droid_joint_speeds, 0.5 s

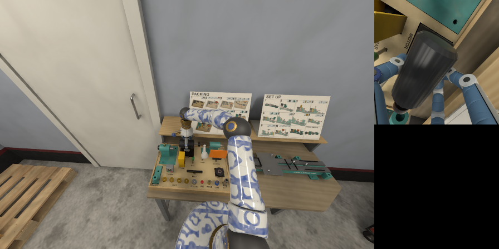R joints 6 60 50 74 -49 66 48, 602 197 129, 3 -2 -100, 100 1 3, 33, tips 0 -57 146, 5 7 146, -4 6 147. Torso joints 581. Base. Head 4 42. Camera 25 157 812, 74 5 -67, 7 -100 0

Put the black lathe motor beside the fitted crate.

[0.00, 0.02, -0.02, 0.02, -0.01, -0.03, 0.01, 0.70, 0.000, 0.000, 0.000, 0.000, 0.000, 0.000, 0.000, 0.000, 0.000, 0.000, 0.000, 0.000, 0.000, 0.00, 0.00]
